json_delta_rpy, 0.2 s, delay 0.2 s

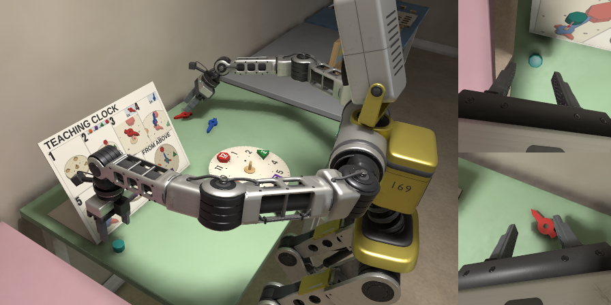R 681 -301 64, 55 27 -79, 45 -90 0, 62. L 565 364 83, 0 0 -100, -20 -98 0, 62. Base. Camera 117 924 845, 24 -77 -60, -93 -35 8

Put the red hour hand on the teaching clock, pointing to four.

{"right": {"position": {"x": 0.5, "y": -0.9, "z": -7.6}}}
